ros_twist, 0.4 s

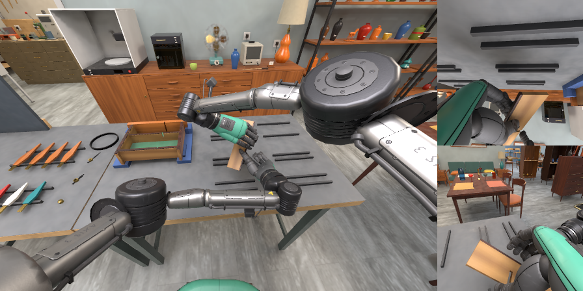R 548 -82 174, 47 -39 -79, -50 -86 12, 58, tips 15 11 125, 21 84 126, 4 83 126, -12 84 123, -29 89 109. L 504 -79 127, 80 55 25, -49 34 80, 0, tips 16 -40 124, 24 -55 125, 9 -55 125, -9 -40 59, -19 -35 59. Base. Head 1 38. Camera 121 1 511, 74 1 -68, 1 -100 0

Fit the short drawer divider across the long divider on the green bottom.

right_twist: {linear: {x: -0.003, y: 0.002, z: 0.006}, angular: {x: 0.00, y: 0.00, z: 0.00}}
right_gripper: {position: 0.070}
right_thumb: {thumb_x: 0.000, thumb_y: 0.004, thumb_z: 0.000}
right_index: {index_x: 0.000, index_y: 0.000, index_z: 0.000}
right_middle: {middle_x: -0.001, middle_y: 0.006, middle_z: 0.000}
right_ring: {ring_x: 0.000, ring_y: 0.000, ring_z: 0.000}
right_little: {little_x: 0.000, little_y: 0.000, little_z: 0.000}
left_twist: {linear: {x: 0.000, y: 0.000, z: 0.000}, angular: {x: 0.00, y: 0.00, z: 0.00}}
left_gripper: {position: 0.000}
left_thumb: {thumb_x: 0.000, thumb_y: 0.000, thumb_z: 0.000}
left_index: {index_x: 0.000, index_y: 0.000, index_z: 0.000}
left_middle: {middle_x: 0.000, middle_y: 0.000, middle_z: 0.000}
left_ring: {ring_x: 0.000, ring_y: 0.000, ring_z: 0.000}
left_little: {little_x: 0.000, little_y: 0.000, little_z: 0.000}
cmd_vel: {linear: {x: 0.000, y: 0.000}, angular: {z: 0.000}}
head: {pan: 0.00, tilt: 0.00}
